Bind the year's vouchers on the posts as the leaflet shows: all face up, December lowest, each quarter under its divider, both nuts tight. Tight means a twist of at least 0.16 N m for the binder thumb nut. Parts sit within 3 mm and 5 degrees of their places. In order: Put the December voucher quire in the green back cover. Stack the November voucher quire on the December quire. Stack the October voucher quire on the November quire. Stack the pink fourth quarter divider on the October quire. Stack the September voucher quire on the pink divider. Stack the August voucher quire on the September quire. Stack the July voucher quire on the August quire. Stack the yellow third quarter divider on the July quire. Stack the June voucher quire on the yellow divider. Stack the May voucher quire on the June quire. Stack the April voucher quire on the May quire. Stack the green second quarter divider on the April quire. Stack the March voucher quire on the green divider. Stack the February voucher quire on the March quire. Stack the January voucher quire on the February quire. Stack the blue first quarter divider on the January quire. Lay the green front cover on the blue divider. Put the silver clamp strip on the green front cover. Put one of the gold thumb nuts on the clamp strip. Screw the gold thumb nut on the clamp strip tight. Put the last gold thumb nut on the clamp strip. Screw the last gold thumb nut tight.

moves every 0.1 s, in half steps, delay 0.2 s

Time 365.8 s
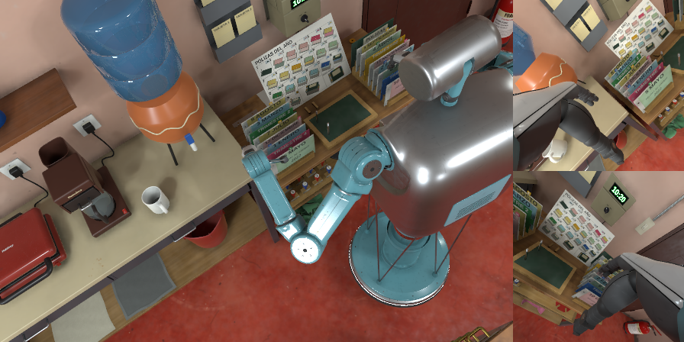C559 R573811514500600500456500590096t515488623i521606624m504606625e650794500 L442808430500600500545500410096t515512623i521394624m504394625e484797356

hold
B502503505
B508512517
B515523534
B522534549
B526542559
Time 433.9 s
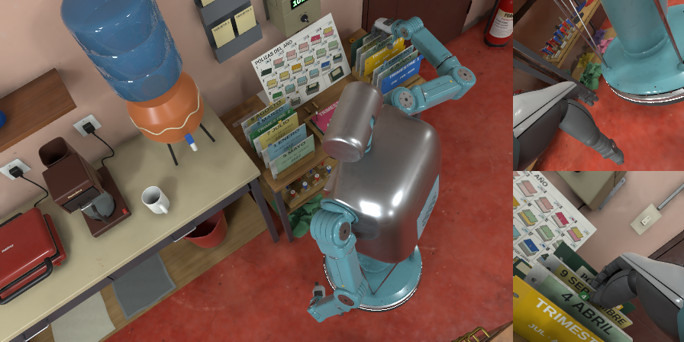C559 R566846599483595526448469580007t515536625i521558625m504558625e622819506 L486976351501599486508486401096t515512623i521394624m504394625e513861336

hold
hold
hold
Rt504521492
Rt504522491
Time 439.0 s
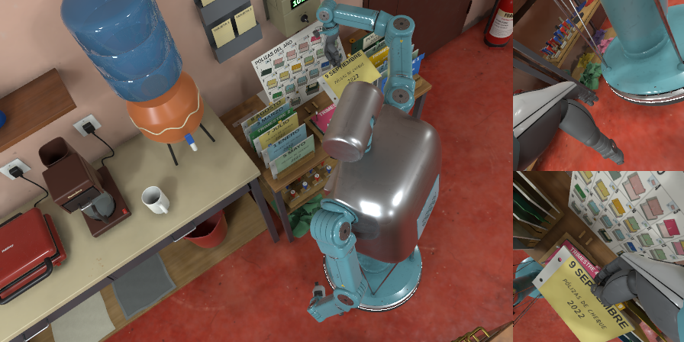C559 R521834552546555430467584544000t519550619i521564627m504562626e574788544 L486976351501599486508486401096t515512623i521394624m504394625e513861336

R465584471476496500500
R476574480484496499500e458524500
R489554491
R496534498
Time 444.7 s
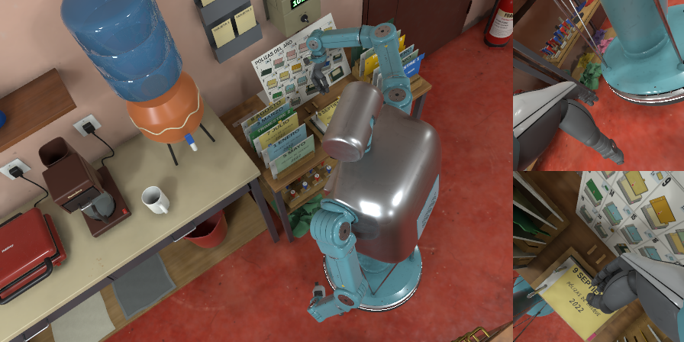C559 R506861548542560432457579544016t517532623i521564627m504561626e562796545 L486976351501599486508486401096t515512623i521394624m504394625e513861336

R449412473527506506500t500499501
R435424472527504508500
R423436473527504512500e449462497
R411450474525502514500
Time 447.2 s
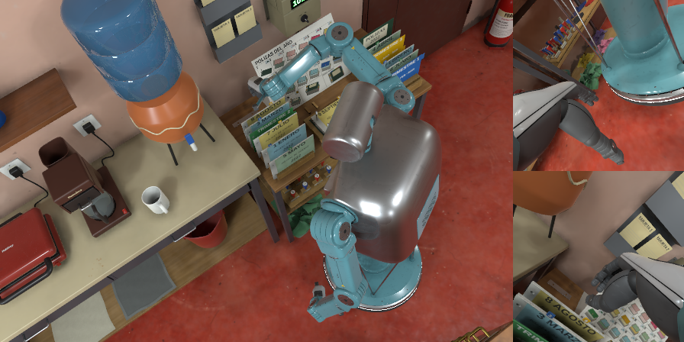C559 R440825518489598516446481582017t516530625i521563627m504560626e520774530 L486976351501599486508486401096t515512623i521394624m504394625e513861336

R503542494511500505500t500502500i500500499m500500499
R505542493509500505500i500501500
R503540494507500505500m500501500
R502534496504500504500
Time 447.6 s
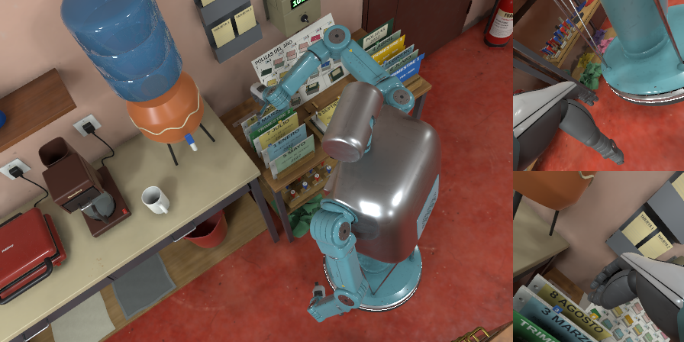C559 R440833517486596522447473580006t515536624i521556625m504557625e518777530 L486976351501599486508486401096t515512623i521394624m504394625e514861336

R502530498
R502526500
R500524500e496510498
R498522500e496504496
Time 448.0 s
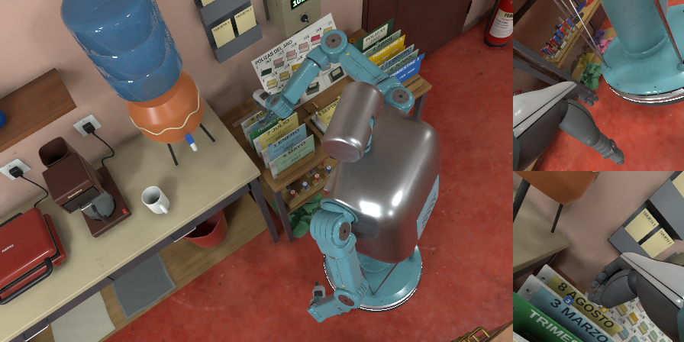C559 R441840516483595526448469579007t515536625i521558626m504558625e516782530 L486976351501599486508486401096t515512623i521394624m504394625e514861336

R500520500
R500518500
R500516500
R500512500
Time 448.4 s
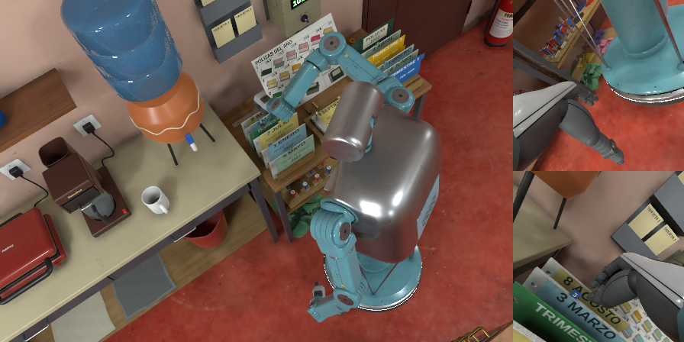C559 R441845516483595526448469579007t515536625i521558626m504558625e515783529 L486976351501599486508486401096t515512623i521394624m504394625e513861336

R502510498
hold
hold
hold
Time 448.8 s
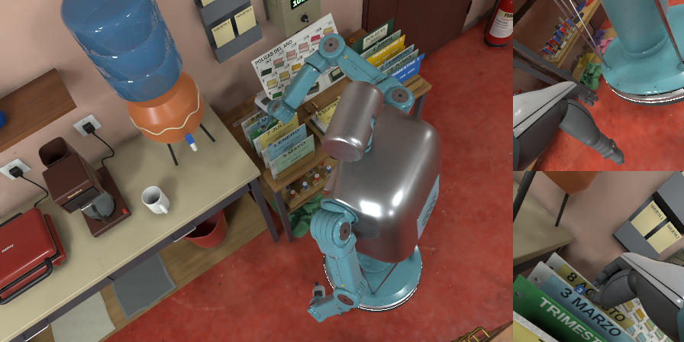C559 R441848516483595526448469579007t515536625i521558626m504558625e515785529 L486976351501599486508486401096t515512623i521394624m504394625e513861336

Rt504521492
hold
Rt504520491
Rt504520489
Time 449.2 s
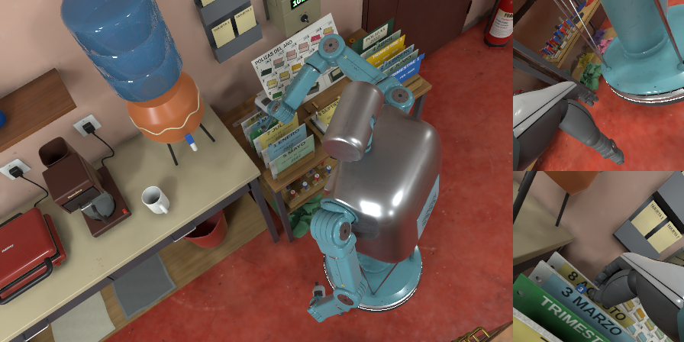C559 R441848516483595526447469579001t516544622i521560626m504560626e515785529 L486976351501599486508486401096t515512623i521394624m504394625e513861336

Rt503520489
Rt503519489
Rt503519489
Rt503519489
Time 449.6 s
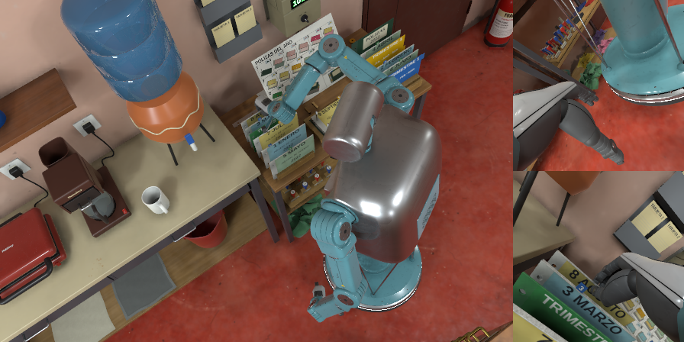C559 R441848516483595525447470579000t517548620i521562627m504562627e515785529 L486976351501599486508486401096t515512623i521394624m504394625e513861336

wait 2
R502486498
R505472491
R505452491
R504438496
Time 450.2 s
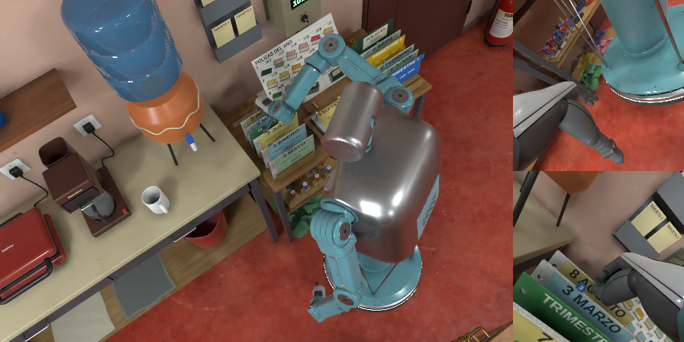C559 R442847515483595526447469579000t518551619i522564627m504564627e515785529 L486976351501599486508486401096t515512623i521394624m504394625e513861336

R495426511491500495500e519460506
R488422523483500490500e523454506
R481424536476502484500
R476430544472500480500
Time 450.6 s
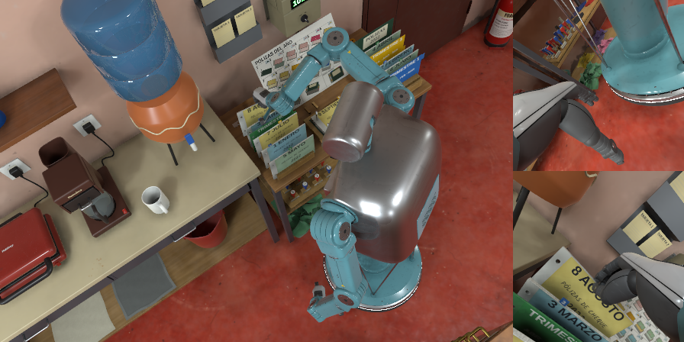C559 R441833516485596522447474580000t518553618i522566627m504564627e517779530 L486976351501599486508486401096t515512623i521394624m504394625e513861336

R476436548468500479500
R478438546468500479500
R490446543468500479500
R506456540470500481500
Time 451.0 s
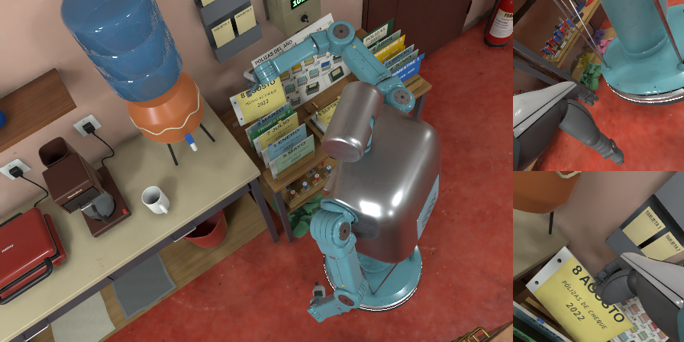C559 R437819524500600501445499584000t518554618i522567628m504564627e520773530 L486976351501599486508486401096t515512623i521394624m504394625e514861336

R531476535470500481500
R555494529470500481500
R576514523470500481500e545508532
R590526516472500480500
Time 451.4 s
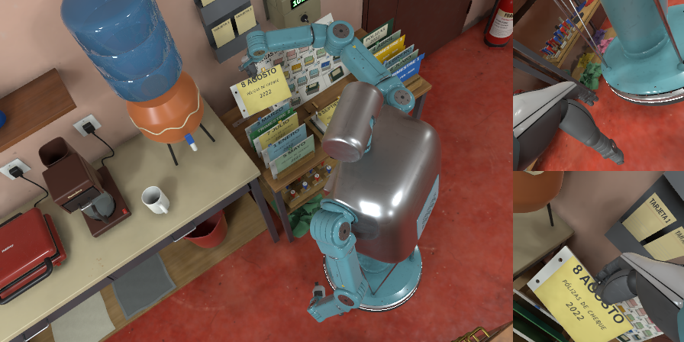C559 R441811531514596478447527581000t519554617i522567628m504564627e519771529 L486976351501599486508486401096t515512623i521394624m504394625e514861336

R598532513474500480500
R598534513474500480500
R598534513472500482500
R600534513472500482500
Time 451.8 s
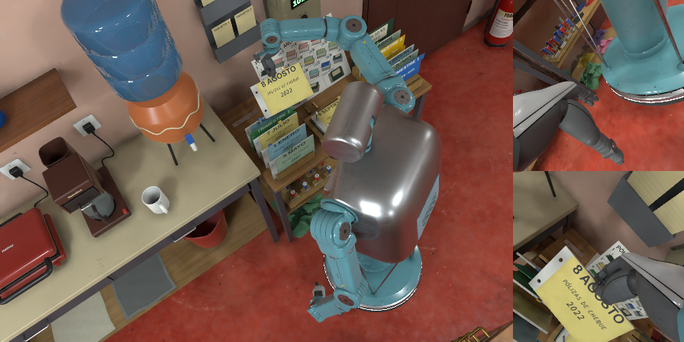C559 R461816534527587459452549573000t519554617i522567628m504564627e530774536 L486976351501599486508486401096t515512623i521394624m504394625e513861336

R600534513472500480500
R598536513472500480500
R594540513472498482500e562526514
R590550516472496482500e557522509
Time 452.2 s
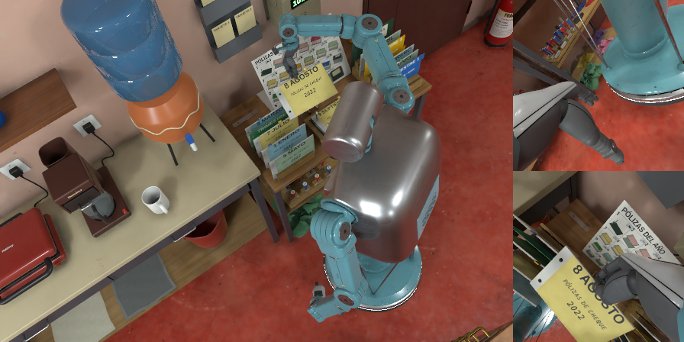C559 R482823536537573442459568561000t519554617i522567628m504564627e545781543 L486976351501599486508486401096t515512623i521394624m504394625e513861336

R580564521471496487500e545532508
R568576524469494491500e537538505
R559586525469494495500
R549588526472492499500
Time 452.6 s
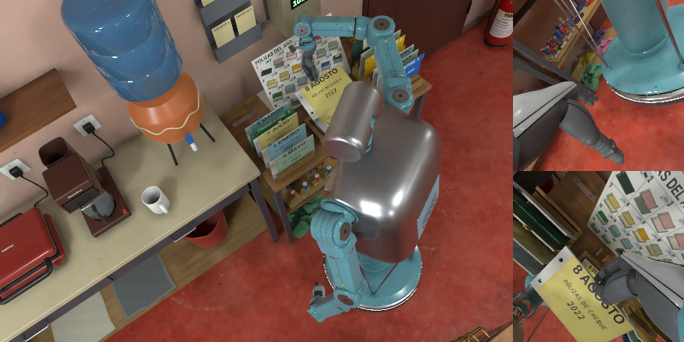C559 R501834539545555430466583543000t519554617i522567628m504564627e557787545 L486976351501599486508486401096t515512623i521394624m504394625e513861336

R538584521478494498500
R526576516486496499500
R515556507494498499500
R506536501
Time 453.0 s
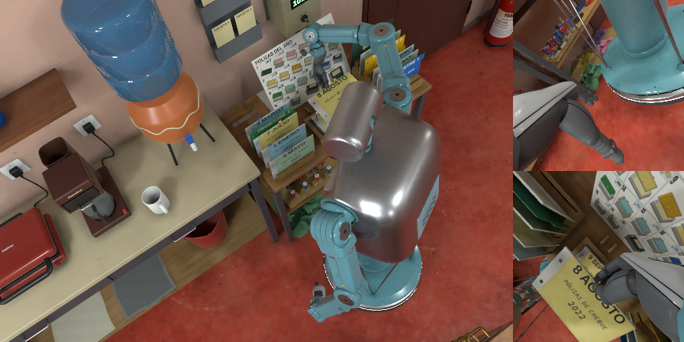C559 R511852543550540423466591525000t519554617i522567628m504564627e560795545 L486976351501599486508486401096t515512623i521394624m504394625e513861336

R500516500500500500500
hold
hold
hold
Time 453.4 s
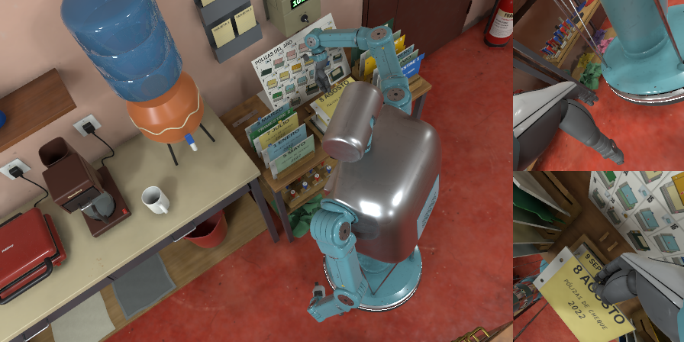C559 R512858544550539423466591523000t519554617i522567628m504564627e559799545 L486976351501599486508486401096t515512623i521394624m504394625e513861336

R500504500502500502500
R500510500502498504500
R500514500505498506500
R500516500505500506500
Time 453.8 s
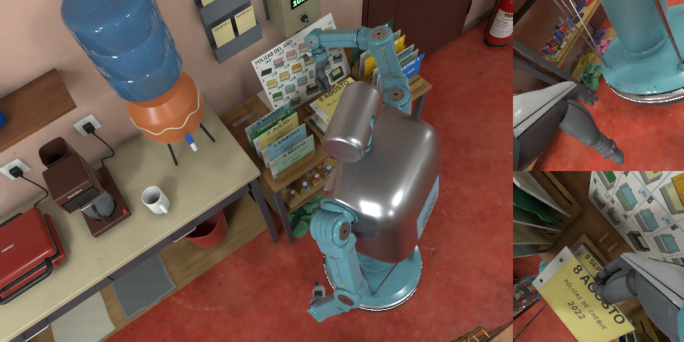C559 R512859544550540423465590524000t519554617i522567628m504564627e559799545 L486976351501599486508486401096t515512623i521394624m504394625e513861336

R500516500502500504500
R500516500
R498518500
R500518500
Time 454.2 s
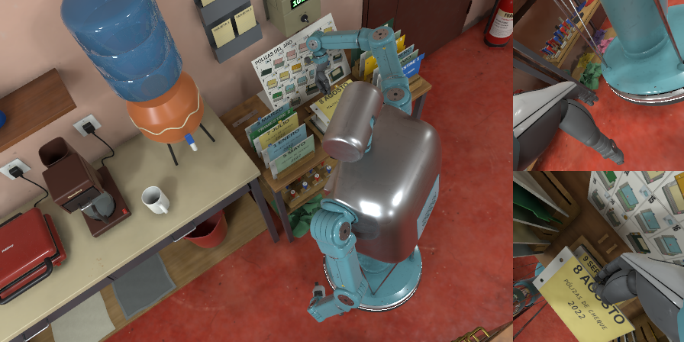C559 R512863544549543424462589526000t519554617i522567628m504564627e561800545 L486976351501599486508486401096t515512623i521394624m504394625e513861336

R500516500
R500516500
R500514500
R500510500
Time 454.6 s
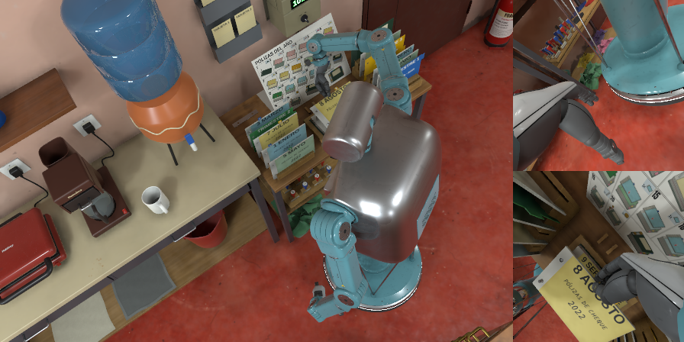C559 R512866544549543424462589526000t519554617i522567628m504564627e560801545 L486976351501599486508486401096t515512623i521394624m504394625e513861336

hold
hold
hold
R500518498
R502536498e490506499
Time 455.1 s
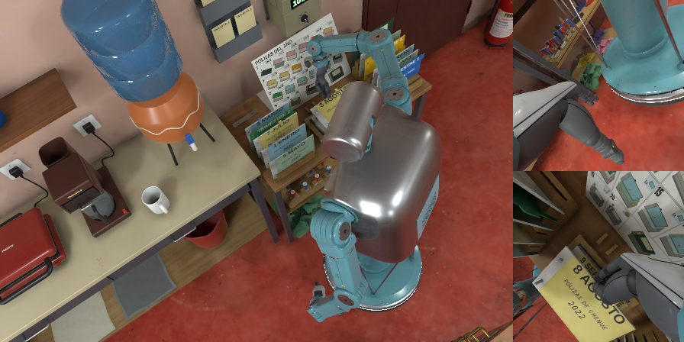C559 R512868544549543424462589526000t519554617i522567628m504564627e559802545 L486976351501599486508486401096t515512623i521394624m504394625e513861336

R502544500
R500538500
R500526498
hold
